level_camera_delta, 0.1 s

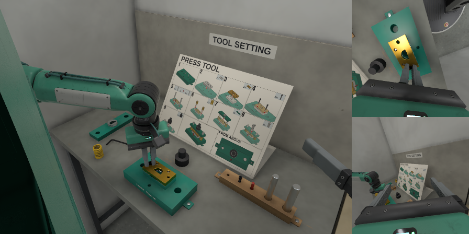R 268 240 274, -20 7 98, 98 5 19, 110. L -77 482 479, 0 100 0, -96 0 -26, 9. Base. Camera 555, 0 56 83, 100 0 0

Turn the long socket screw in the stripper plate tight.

R500500500500500500500 L500500500500509500491 B500500500
